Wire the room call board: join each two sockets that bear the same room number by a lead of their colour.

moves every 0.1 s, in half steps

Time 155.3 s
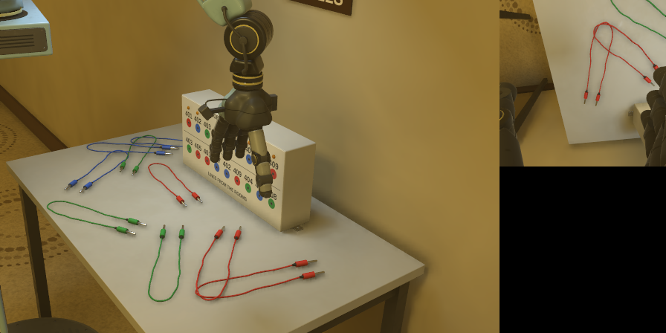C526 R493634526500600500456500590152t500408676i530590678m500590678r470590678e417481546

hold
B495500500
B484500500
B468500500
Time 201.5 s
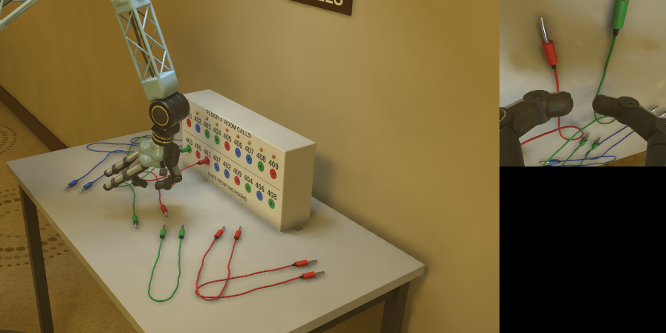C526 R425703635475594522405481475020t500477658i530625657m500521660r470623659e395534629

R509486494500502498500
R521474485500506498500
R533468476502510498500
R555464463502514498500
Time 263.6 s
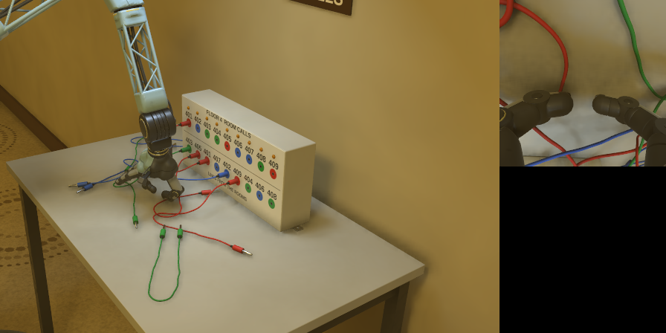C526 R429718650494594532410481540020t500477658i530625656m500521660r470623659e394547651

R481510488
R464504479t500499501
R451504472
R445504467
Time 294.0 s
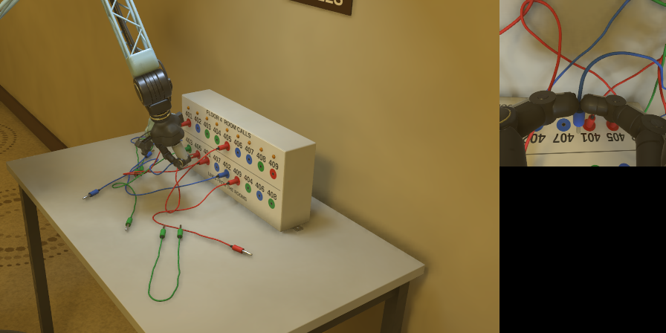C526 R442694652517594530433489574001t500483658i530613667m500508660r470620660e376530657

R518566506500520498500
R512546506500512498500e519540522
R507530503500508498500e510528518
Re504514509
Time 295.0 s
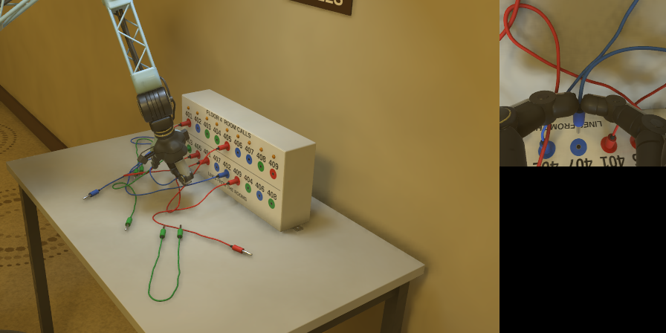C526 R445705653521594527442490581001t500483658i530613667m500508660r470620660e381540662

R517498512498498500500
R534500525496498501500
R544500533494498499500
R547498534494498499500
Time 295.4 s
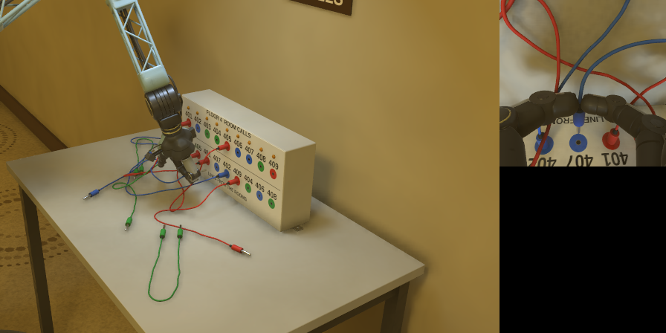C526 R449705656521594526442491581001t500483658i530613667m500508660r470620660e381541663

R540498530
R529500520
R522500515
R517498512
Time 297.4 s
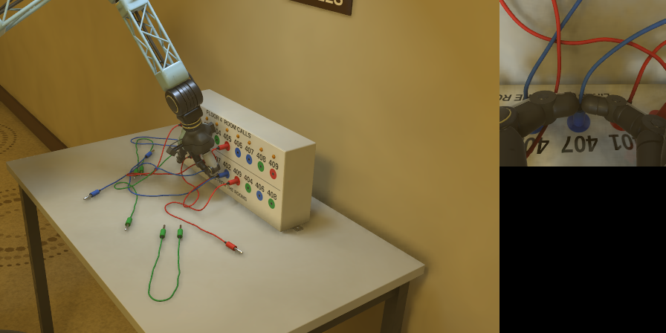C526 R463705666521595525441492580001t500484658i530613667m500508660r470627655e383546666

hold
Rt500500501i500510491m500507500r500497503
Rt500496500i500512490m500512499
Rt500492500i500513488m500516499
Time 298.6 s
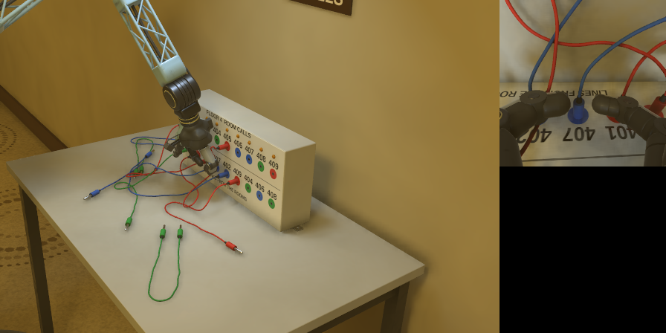C526 R461699665521595524441492580022t500474658i530619662m500520660r470625657e380541665

R448412489498492500500t500500501i500503497
R433410501498486502500t500501501i500506494
R420418518498482502500t500503500
R413432541498480502500
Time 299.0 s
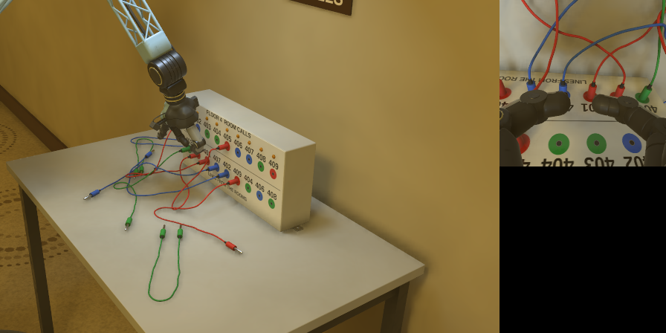C526 R451684664519595525436493576022t500474658i530618663m500520660r470625657e367526662

R411448559498478502500
R415464575498476502500
R419480586498474502500
R423492592498474500500
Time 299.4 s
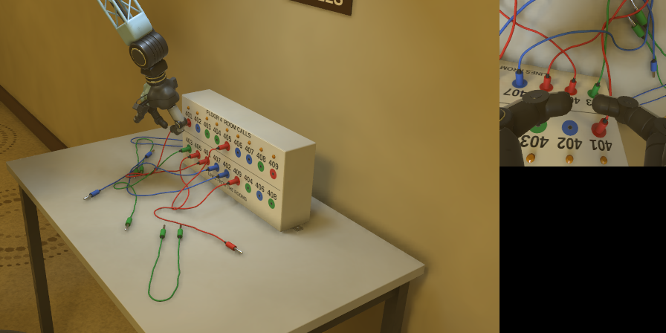C526 R434674676515595527425493566020t500476658i530619662m500520660r470625657e352517662

R425498593498474500500
R429502594498474502500
R432508598498474502500
R436524595498476502500
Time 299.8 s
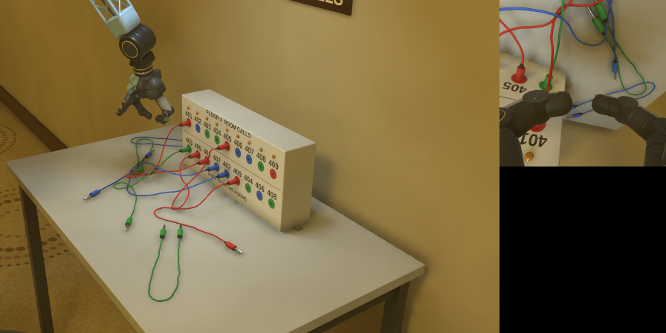C526 R417675698509596528413493550020t500477658i530619662m500520660r470625657e343516668

R441542593500476500500
R453562583500478500500
R469582571500480500500
R482588557500484500500
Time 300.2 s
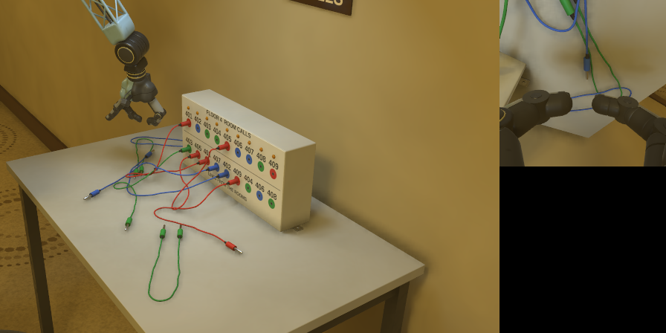C526 R408686715504596528407494536020t500477658i530619662m500520660r470625657e342524677

R491584541502488500500
R498564525502492500500
R503544512
R503524505
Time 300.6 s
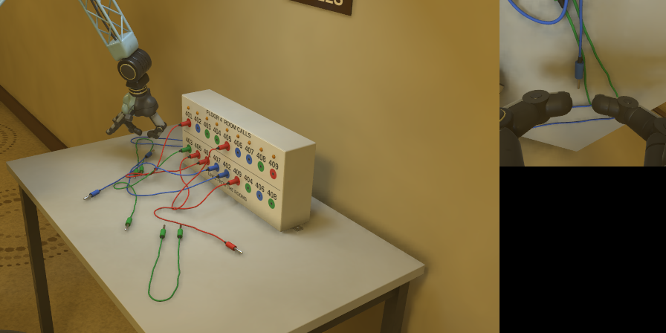C526 R406699721503596528405494530020t500477658i530619662m500520660r470625657e348535684

hold
hold
hold
R500500500
hold
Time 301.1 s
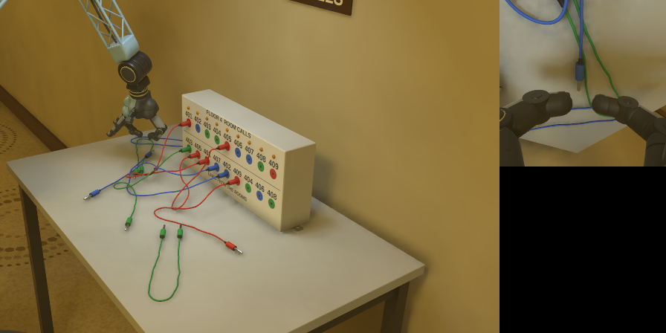C526 R407701722503596528405494530020t500477658i530619662m500520660r470625657e349535684

R499504506500500502500
R498508517501500504500
R494518534502498508500
R491526549503500512500
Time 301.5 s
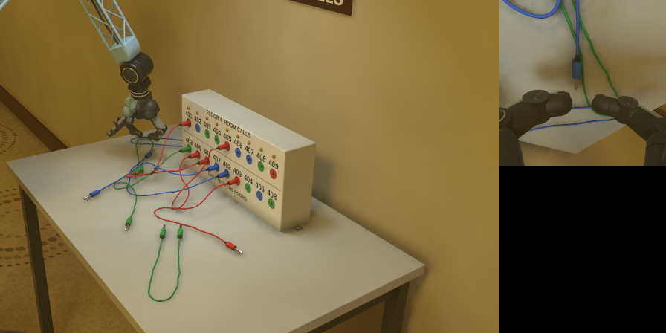C526 R406702724501596529405492530020t500477658i530619662m500520660r470625657e350538686

R488532562505500513500
R487536569505500513500
R489540568505500513500
R490542562505500513500
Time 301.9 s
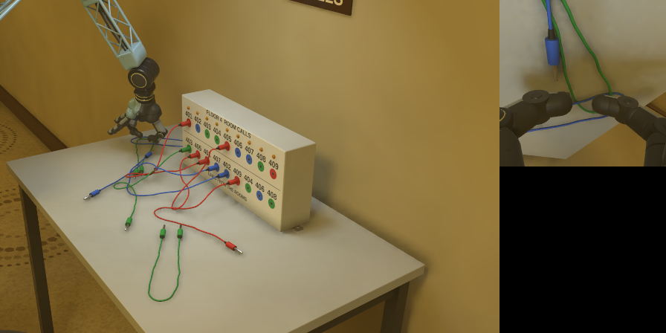C526 R404710738491595531406482529020t500477658i530619662m500520660r470625657e351548692

R493546541504500509500
R496544519
R495534505
R492520502
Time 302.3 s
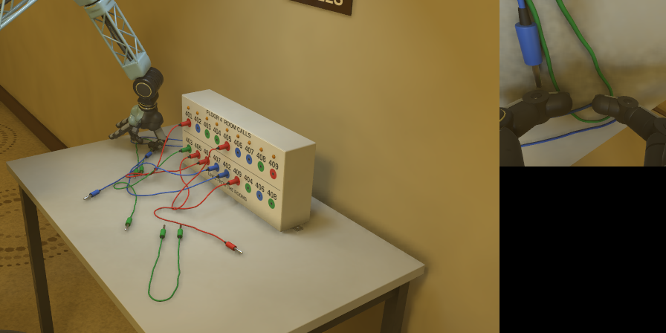C526 R402718744487594533407477529020t500477658i530619662m500520660r470625657e355556695

R477508499
R459506499
R442504499t500500501
R434504501
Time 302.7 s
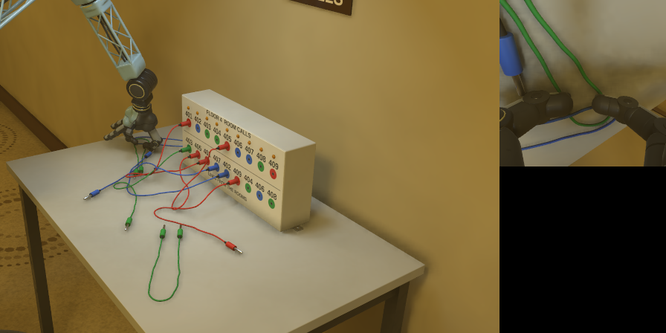C526 R396719744488594533407478529019t500477657i530619662m500520660r470625657e353555695

R434504499
R433504501
R432504499
R434504499
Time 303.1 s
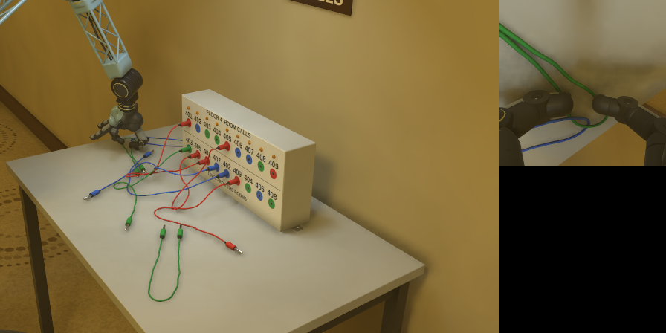C526 R384719744488594533407478529019t500477657i530619662m500520660r470625657e348551695

R438502500t500500502
R447500500
R465488500
R487476495
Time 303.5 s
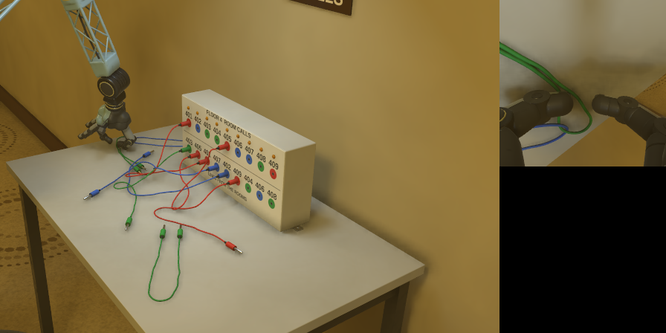C526 R374718744488594533407478529019t500477659i530619662m500520660r470625657e344548695

R515466484500500500500
R535466473497500497500t500500499
R551474462497500495500e499480488
R561480455496500493500e507484486
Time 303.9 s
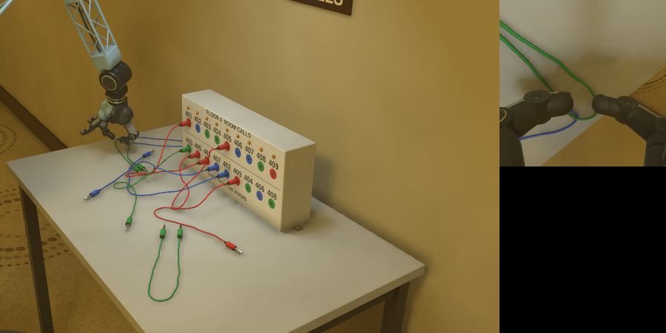C526 R379712740490594532406480529019t500477658i530619662m500520660r470625657e343543692

R566484450498500490500e517486484
R570486449497502488500e520486481
R566486450498502490500
R566486450496502491500
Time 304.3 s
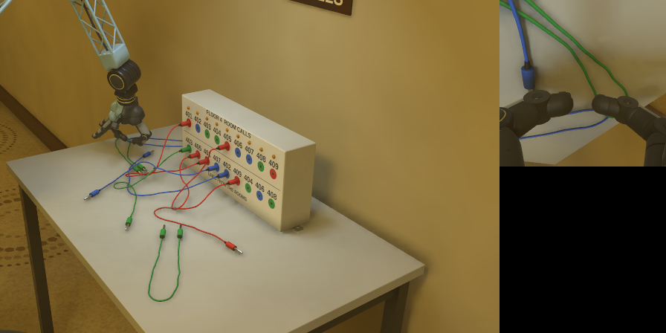C526 R391709731496595531405486530019t500477658i530619662m500520660r470625657e348540689

R563486453496500491500
R554488459496500491500
R542492470
R528494481499500496500
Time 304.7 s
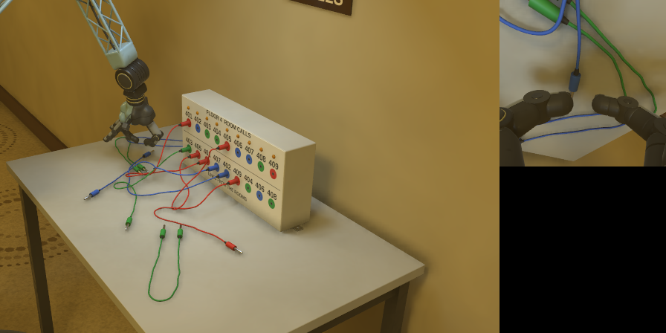C526 R404707721502596528405493530019t500477658i530619662m500520660r470625657e351539686

R512498491
hold
hold
hold
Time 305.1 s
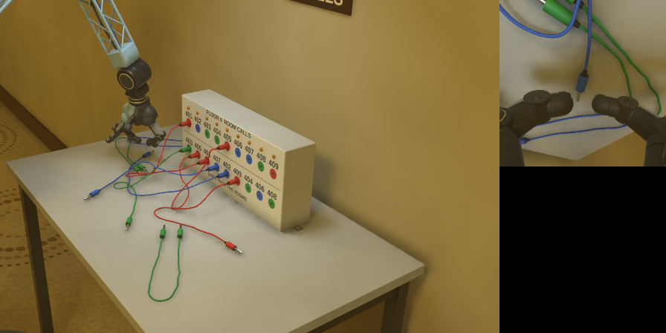C526 R406706720502596528405493530019t500477658i530619662m500520660r470625657e352539685

R498504500500504500500
R496508501500506500500
R494518501500512500500
R492528502500516500500
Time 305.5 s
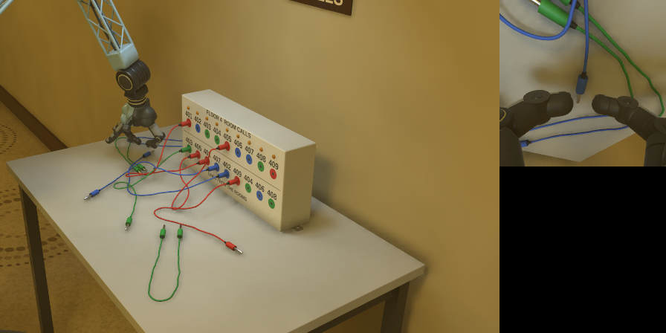C526 R405707720503596528406494533019t500477658i530619662m500520660r470625657e352540686

R490540502500520500500
R490548502500518498500
R492548502500512500500
R496542501
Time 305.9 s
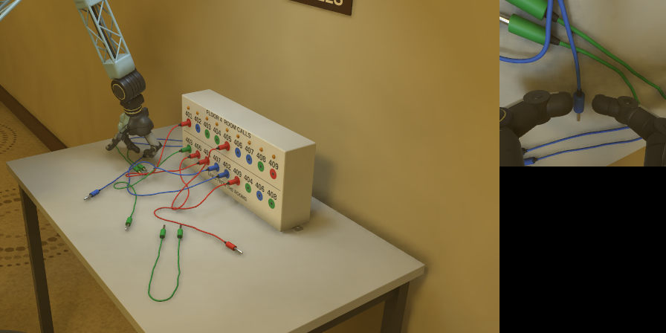C526 R403717721507596527411494545019t500477658i530619662m500520660r470625657e353545689

R502528500
R502518500
R500510500i500506495
Ri500506494
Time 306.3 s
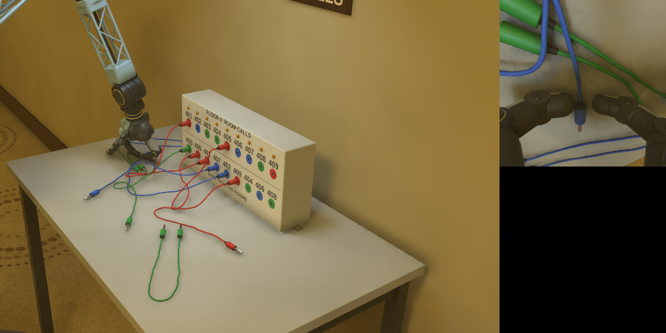C526 R404720721507596527411494545018t500479656i530620661m500520660r470625657e355548690

Rt500498502
Ri500504496m500501500
Rt500497503i500503497
Rt500501502m500497500
Rt500503502m500495500
hold
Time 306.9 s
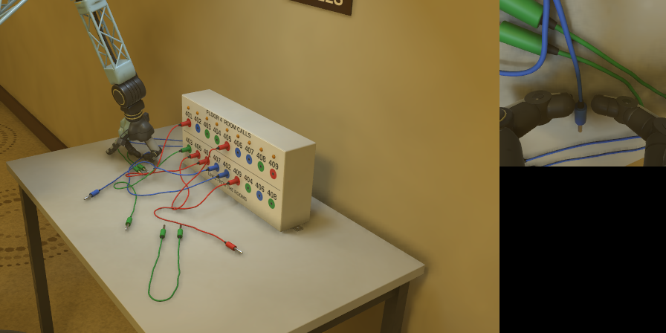C526 R404720721507596527411494545015t500480656i530622660m500518660r470625657e355548690

Rt500503502m500495500
Rt500502502m500496501
Rt500502502m500496501
Rt500502502m500495501
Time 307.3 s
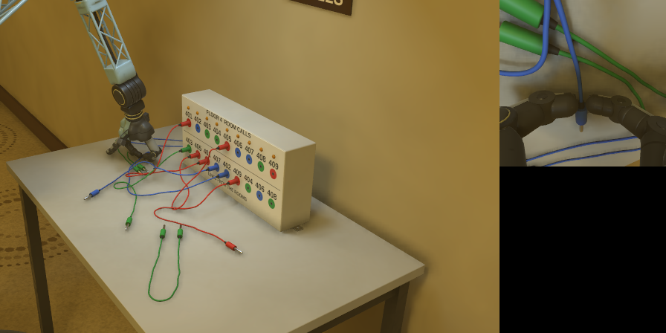C526 R404720721507596527411494545007t500483656i530621660m500513660r470625657e355548690

Rt500503501m500495500
Rt500499501m500498499
Rt500502499i500501499m500494496r500497503
Rt500507497i500497503m500488493r500493506
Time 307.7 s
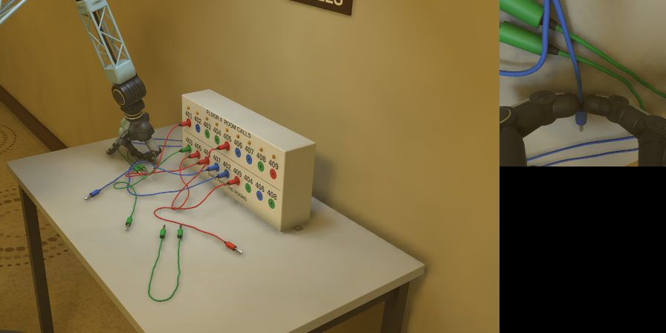C526 R404720721507596527411494545003t500484656i530621660m500510660r470625657e355548690

Rt500508497i500493506m500486492r500491508
R496504501500500500500i500491507r500492507
R496496501i500490508r500492506
R498486500r500492506
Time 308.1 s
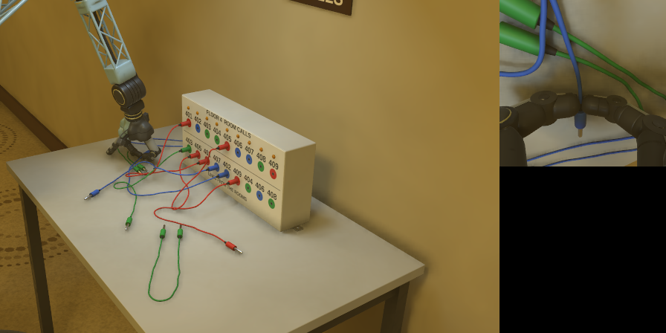C526 R404720721507596527411493545000t500485656i530619662m500508659r470616664e355548690

R502474500t500508497i500491507
R502462502
R500450502t500505498i500496503m500491496r500499501
R500452500t500503499i500497502m500494497
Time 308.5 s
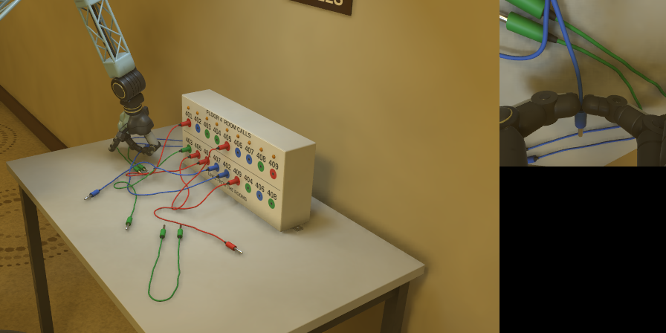C526 R403714721507596527411494545000t500485657i530609670m500509659r470609670e353543688

R500464498i500499501m500494497
R500480498
hold
hold
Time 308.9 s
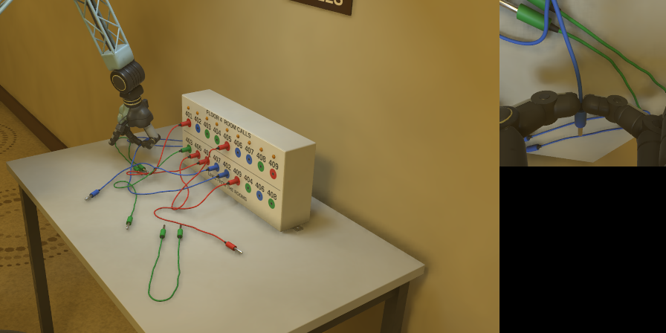C526 R404708721507596527411494545001t500485657i530607671m500509660r470608671e351538686

hold
Ri500503498r500503498
hold
Rr500503498
Ri500503498r500503498
Ri500503498r500503498
Ri500503498r500503498
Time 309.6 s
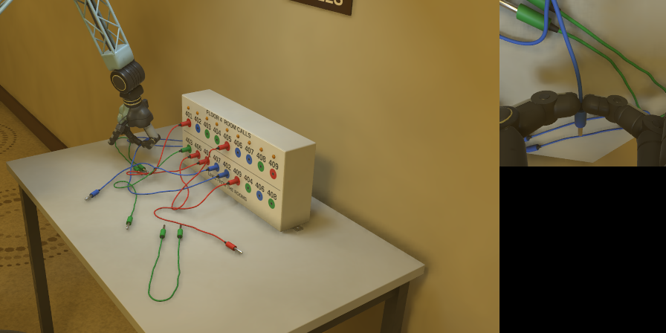C526 R404708721507596527411494545001t500485657i530609670m500509660r470612668e351539686

Ri500503498r500503498
hold
hold
R500490498
R501476496500502500500
